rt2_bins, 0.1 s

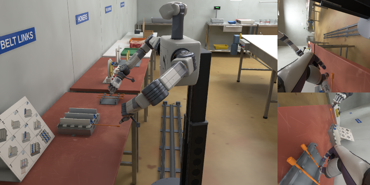R 417 -451 66, 53 -17 -83, 31 95 0, 7, tips 15 31 124, 15 63 125, 6 43 74, -10 40 66, -21 40 59. L 403 55 74, 48 -49 -73, 72 70 0, 4, tips 15 -33 124, 15 -61 125, 6 -43 74, -10 -40 66, -21 -39 59. Base. Camera 610 1558 848, -19 -91 -36, -98 20 0

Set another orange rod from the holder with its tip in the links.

0 128 128 128 128 128 128 235 128 128 128 128 128 128 128 128 128 128 128 128 128 128 128 123 130 124 128 128 128 244 128 128 128 128 128 128 128 128 128 128 128 128 128 128 128 128 128 128
